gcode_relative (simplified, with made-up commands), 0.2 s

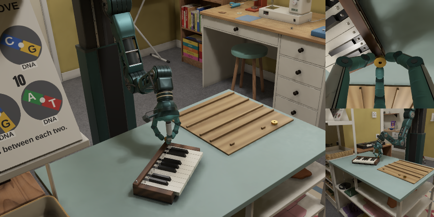R 508 -86 65, -1 0 -100, -89 46 1, 26, tips 0 -20 152, 19 11 152, -19 11 151. Base. Camera 1498 -778 836, -73 50 -47, 59 80 -6

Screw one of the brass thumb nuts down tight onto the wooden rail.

G91 G1 X0.0 Y0.0 Z0.0 A0.2 B-0.1 C0.4 S17.6
M100 (thumb) 0.0 3.5 -2.9
M100 (index) -10.9 -6.4 -4.7
M100 (middle) 11.5 -6.1 -4.7
